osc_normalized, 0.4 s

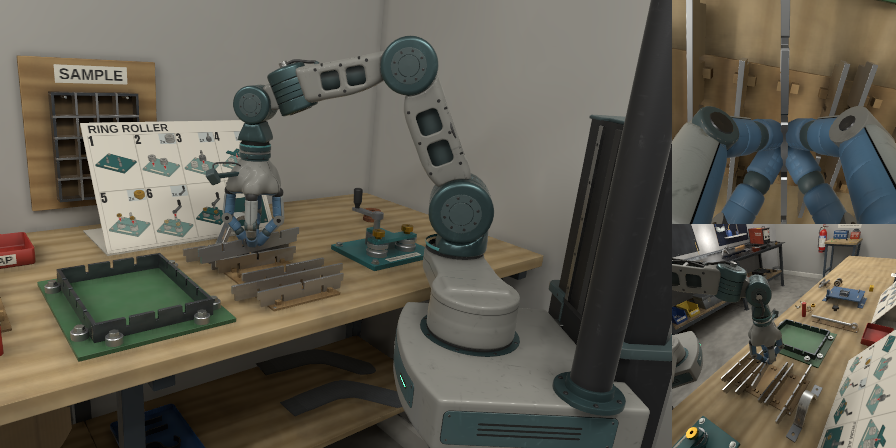R 441 -244 88, 0 0 -100, 2 -100 0, 5, tips 0 -12 156, 13 0 156, 0 12 156, -12 0 156. Base. Camera 314 793 440, -3 -96 -29, -100 2 6

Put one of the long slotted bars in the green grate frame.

[0.415, 0.304, 0.003, -0.010, -0.008, 0.690, 1.00, 0.000, 0.000, 0.000, 0.000, 0.000, 0.000, 0.000, 0.000, 0.000, 0.000, 0.000, 0.000, 0.000, 0.000, 0.000]
